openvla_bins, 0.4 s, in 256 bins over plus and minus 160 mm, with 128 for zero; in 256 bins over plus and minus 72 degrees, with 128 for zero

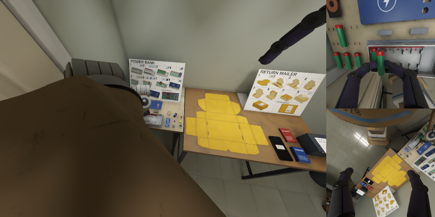R 203 -32 131, 0 61 80, -50 -69 53, 126, tips 0 -74 146, 0 74 147. L -150 43 761, -19 57 80, 97 23 6, 13, tips 0 15 146, 0 -14 146. Base. Head 60 52. Camera 684, 0 -61 -79

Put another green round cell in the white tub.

128 128 128 128 128 128 255 128 128 128 128 128 128 128 130 132 127 128 128 1 128 128 128 128 128 128 128 128 128 128 128
